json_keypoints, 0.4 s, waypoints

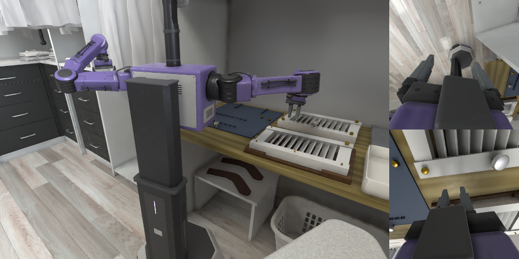R 524 -476 98, 0 0 -100, -17 -99 1, 29. L 147 535 290, 0 0 -100, 77 -64 0, 94. Base. Camera -744 -513 528, 81 43 -40, 46 -89 -2
{"right": {"points": [524.3, -475.1, 218.2, 528.1, -451.6, 98.1, 519.9, -499.9, 98.4]}, "left": {"points": [147.5, 535.3, 409.8, 191.1, 498.9, 289.7, 103.2, 571.5, 289.9]}, "base": [0.0, 0.0, 0.000]}

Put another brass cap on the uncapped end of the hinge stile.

{"right": {"points": [621.9, -334.7, 217.0, 625.9, -310.6, 97.0, 617.8, -358.9, 97.0]}, "left": {"points": [147.6, 535.5, 409.7, 191.2, 499.0, 289.6, 103.2, 571.5, 289.7]}}
